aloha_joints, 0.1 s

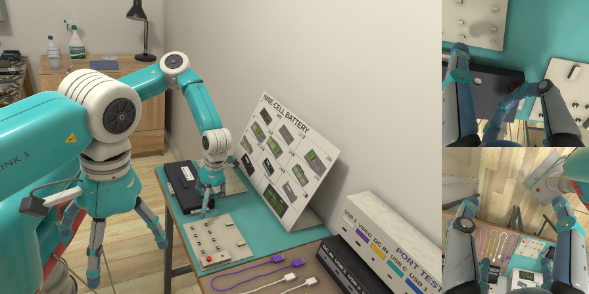R joints 151 75 -105 105 138 -99 -33, 345 -238 329, 0 0 -100, 0 100 0, 126, tips 0 -73 123, 72 0 123, 0 72 123, -72 0 123. L joints 115 56 -110 103 -68 65 51, 472 197 41, -1 0 -100, 99 -13 -1, 0, tips 0 4 110, 84 0 118, 0 -3 110, -88 0 116. Torso joints 305. Base. Camera 484 -544 699, 1 85 -53, 99 6 11
[2.001, 0.975, -1.919, 1.797, -1.182, 1.134, 0.899, 0.00, 0.000, 0.004, 0.110, 0.084, 0.000, 0.118, 0.000, -0.003, 0.110, -0.088, 0.000, 0.116, 2.635, 1.310, -1.825, 1.841, 2.416, -1.736, -0.584, 1.00, 0.000, -0.073, 0.123, 0.072, 0.000, 0.123, 0.000, 0.072, 0.123, -0.072, 0.000, 0.123, 0.305, 0.000, 0.000, 0.000]

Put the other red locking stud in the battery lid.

[2.003, 0.976, -1.918, 1.797, -1.181, 1.136, 0.898, 0.00, 0.000, -0.013, 0.093, 0.079, 0.000, 0.120, 0.000, 0.022, 0.082, -0.084, 0.000, 0.118, 2.635, 1.310, -1.824, 1.842, 2.416, -1.736, -0.584, 1.00, 0.000, -0.073, 0.123, 0.072, 0.000, 0.123, 0.000, 0.072, 0.123, -0.072, 0.000, 0.123, 0.305, 0.000, 0.000, 0.000]
